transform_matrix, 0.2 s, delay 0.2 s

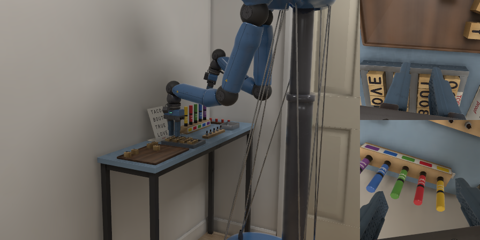R 372 -357 224, 29 -14 -95, -13 97 -19, 94. L 472 2 68, -1 0 -100, 92 -39 -1, 28. Base. Camera -67 2035 531, 24 -95 -18, -97 -24 0
right matrix: -0.949 -0.134 0.287 0.372 -0.180 0.974 -0.141 -0.357 -0.260 -0.185 -0.948 0.224; gripper: 0.094
left matrix: 0.394 0.919 -0.008 0.472 0.919 -0.394 -0.003 0.002 -0.005 -0.006 -1.000 0.068; gripper: 0.028
base: 0.000 0.000 0.000

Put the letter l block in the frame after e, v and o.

left matrix: 0.491 0.871 0.004 0.555 0.871 -0.491 -0.001 0.056 0.001 0.004 -1.000 0.063
